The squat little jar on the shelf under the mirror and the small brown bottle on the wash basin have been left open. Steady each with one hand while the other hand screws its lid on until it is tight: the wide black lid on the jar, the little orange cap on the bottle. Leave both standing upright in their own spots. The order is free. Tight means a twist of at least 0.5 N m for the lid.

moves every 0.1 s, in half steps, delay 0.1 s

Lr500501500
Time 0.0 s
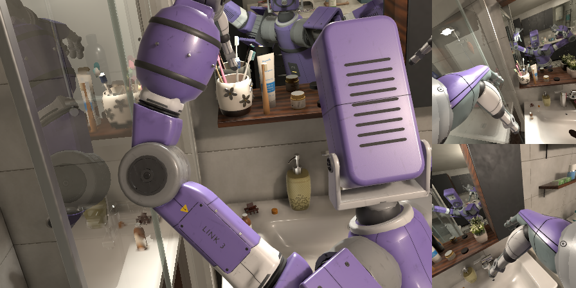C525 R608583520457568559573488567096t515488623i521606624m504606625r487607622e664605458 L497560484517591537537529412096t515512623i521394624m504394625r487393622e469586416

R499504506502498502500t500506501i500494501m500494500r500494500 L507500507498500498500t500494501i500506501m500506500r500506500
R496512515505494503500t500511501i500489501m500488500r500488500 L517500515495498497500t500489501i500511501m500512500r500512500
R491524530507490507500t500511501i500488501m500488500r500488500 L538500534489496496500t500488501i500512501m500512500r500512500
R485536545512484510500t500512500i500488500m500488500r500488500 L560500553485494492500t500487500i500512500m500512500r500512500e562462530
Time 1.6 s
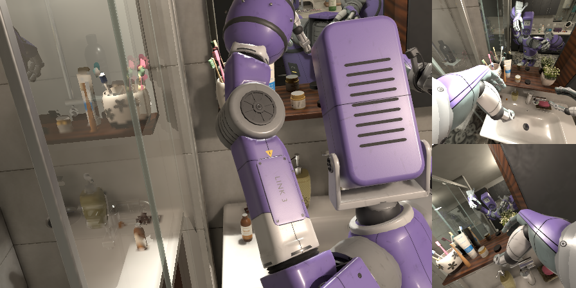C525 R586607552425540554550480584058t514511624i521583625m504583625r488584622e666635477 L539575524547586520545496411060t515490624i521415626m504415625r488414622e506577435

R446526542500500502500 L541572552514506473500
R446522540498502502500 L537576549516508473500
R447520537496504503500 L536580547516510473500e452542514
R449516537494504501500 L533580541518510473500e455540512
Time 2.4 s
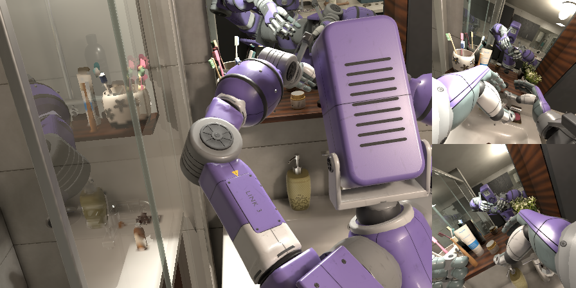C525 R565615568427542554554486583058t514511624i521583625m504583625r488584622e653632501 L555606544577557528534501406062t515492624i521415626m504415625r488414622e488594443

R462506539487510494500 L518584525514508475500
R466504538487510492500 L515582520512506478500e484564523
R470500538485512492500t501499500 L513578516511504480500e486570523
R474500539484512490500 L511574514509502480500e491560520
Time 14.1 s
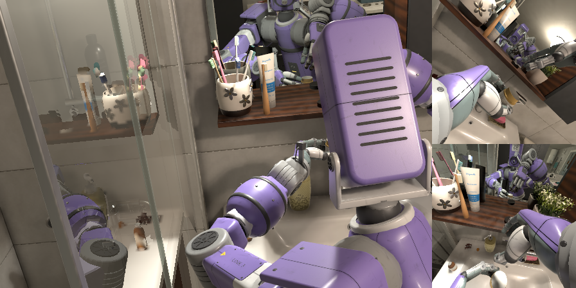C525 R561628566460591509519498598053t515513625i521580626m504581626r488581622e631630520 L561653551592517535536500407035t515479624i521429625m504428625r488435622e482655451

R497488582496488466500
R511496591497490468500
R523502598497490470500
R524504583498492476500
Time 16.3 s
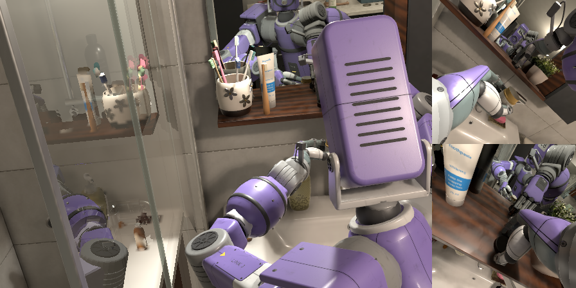C525 R565636597500600500503500600055t515512625i521582626m504583626r488583622e611627528 L561653551592517535536500407035t515479624i521429626m504428625r488435622e482655451

Rt501508499i499496499m500497499r500494500
Rt502524494i499488497m500493498r500495500
Rt504537487i499480495m500490497r500495500
Rt504537486i499477494m501487497
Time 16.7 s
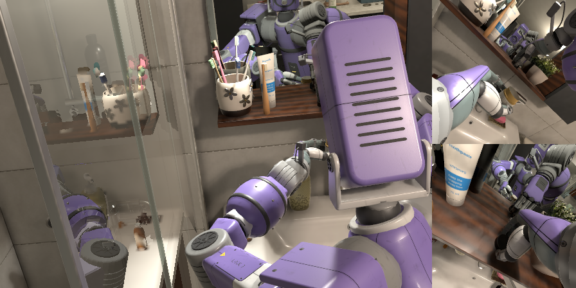C525 R565637597500600500503500600037t515523623i521574625m504575625r488574622e611627528 L561653551592517535536500407035t515479624i521429626m504428625r488435622e482655451

Rt503534488i499476494
Rt502530490i499477494
Rt501522493i500482496m501490497r500499500
Rt501519495i500486497m500492498
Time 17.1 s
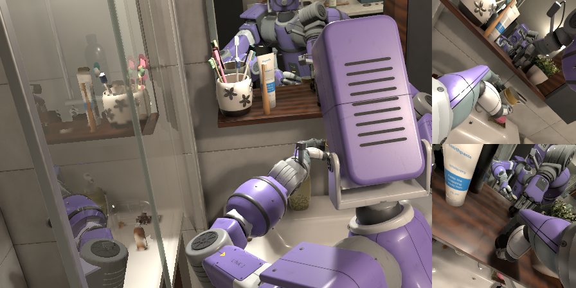C525 R565637597500600500503500600035t515524624i521574625m504575625r488570622e611627528 L561653551592517535536500407035t515479624i521429626m504428625r488435622e482655451

Rt501516496i499489498m500493499
Rt501515497i499489498m500494499
Rt501514497i499490498
Rt501514497
R499490496500496500500t501515496i499489498
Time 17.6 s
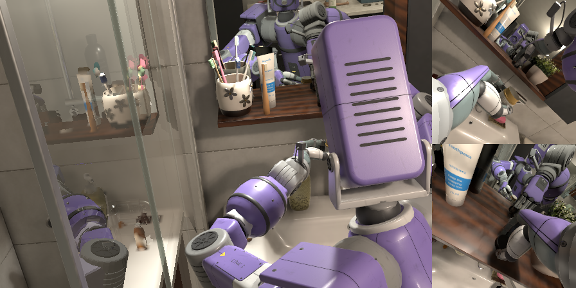C525 R565636597500600500503500600036t515523624i521573625m503575625r488569622e611627528 L561653551592517535536500407035t515479624i521429626m504428625r488435622e482655451

R498468490500490500500e502482498
R497458480500480502500t501516496
R495468470500470502500t501518496i500488498m501494498
R492484467500464500500t501519495m501493498
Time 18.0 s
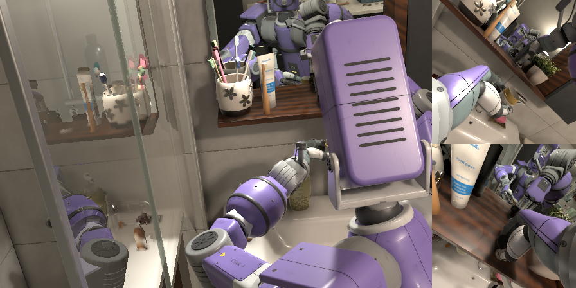C525 R564632595500600500496500600036t515523624i521573625m503574625r488569622e611625527 L561653551592517535536500407035t515479624i521429626m504428625r488435622e482656451

R490494465500462500500
R488498465500462500500
R490500463500460500500
R490500463500460500500t501518496
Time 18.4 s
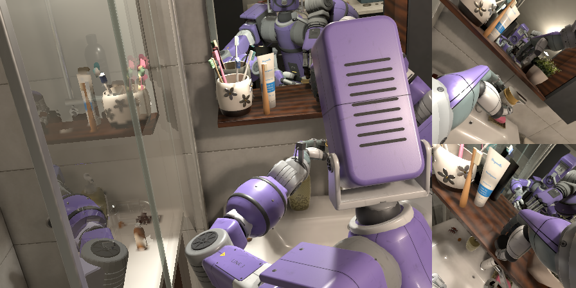C525 R562629587500600501470499595036t515523624i522573625m504574625r488569622e616626526 L561653551592517535536500407035t515479624i521429626m504428625r488435622e482656451

R490500463498460500500i499488497
R490498465498462500500t501517496m500494498
R490500465498462500500i499489497
R492500467500460500500t502518496i499489498
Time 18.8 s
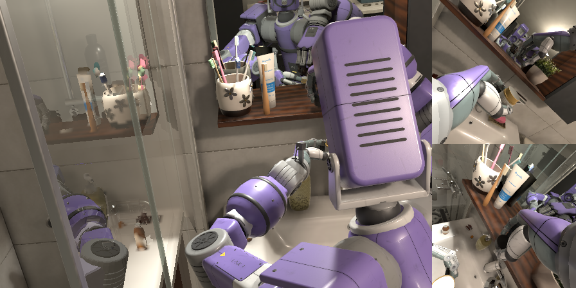C525 R560629580500600501445500583036t515523624i522573625m504574625r488569622e620628525 L561653551592517535536500407035t515479624i521429626m504428625r488435622e482656451

R497502472500462500500t501517496i499490498
R502504475498462500500t502521494i499487497m501493498
R502506475498460500500t501518496i499488498m501494499
R504504477500460500500e515500493
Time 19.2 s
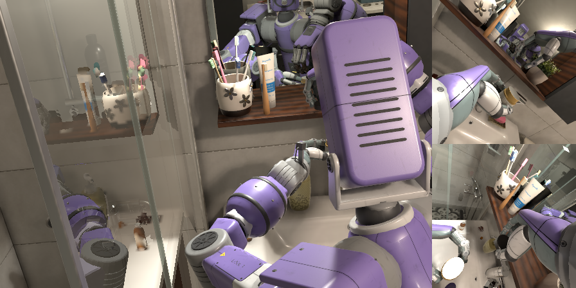C525 R560630574500600501424500565036t515523624i521573625m504574625r488569622e623629524 L561653551592517535536500407035t515479624i521429626m504428625r488435622e482656451

R505504479500462500500
R507504479498462500500t501517496
R504506477498462500500t501516496i499489497
R505506479500462500500t501515497i499490498
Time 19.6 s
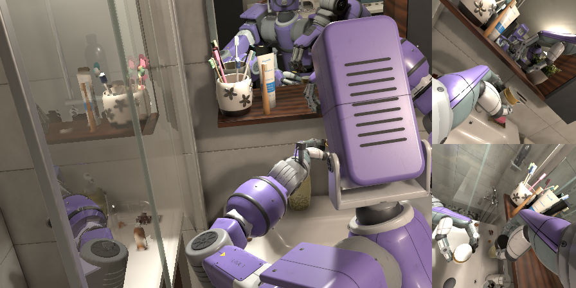C525 R560631569500600501409500540036t515523624i521573626m504574625r488569622e625629523 L561653551592517535536500407035t515479624i521429626m504428625r488435622e482656451

R504506477500460500500t501514497
R504506477498460500500
R504506477498462500500m500495499
R505506479500462500500
